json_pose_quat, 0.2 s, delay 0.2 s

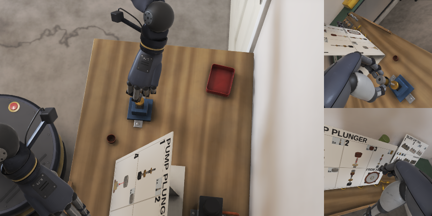R 622 -8 311, 0 0 -100, 100 0 0, 96, tips 15 -12 123, 21 106 124, 4 106 125, -13 107 122, -28 104 102. L 514 344 149, -1 1 -100, -33 94 1, 21, tips 15 -29 124, 24 -64 125, 6 -66 125, -10 -40 66, -21 -39 59. Base. Camera 927 -73 1360, -25 31 -92, 77 64 1
{"right": {"position": [0.622, -0.008, 0.311], "rotation": [0.000, 0.707, 0.707, 0.000], "gripper": 0.096, "thumb": [0.015, -0.012, 0.123], "index": [0.021, 0.106, 0.124], "middle": [0.004, 0.106, 0.125], "ring": [-0.013, 0.107, 0.122], "little": [-0.028, 0.104, 0.102]}, "left": {"position": [0.514, 0.344, 0.149], "rotation": [0.002, 0.170, -0.985, -0.004], "gripper": 0.021, "thumb": [0.015, -0.029, 0.124], "index": [0.024, -0.064, 0.125], "middle": [0.006, -0.066, 0.125], "ring": [-0.010, -0.040, 0.066], "little": [-0.021, -0.039, 0.059]}, "base": [0.000, 0.000, 0.000]}

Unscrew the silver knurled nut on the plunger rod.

{"left": {"position": [0.515, 0.343, 0.150], "rotation": [0.000, -0.097, -0.995, 0.001], "gripper": 0.014, "thumb": [0.015, -0.031, 0.124], "index": [0.024, -0.061, 0.125], "middle": [0.006, -0.062, 0.125]}}
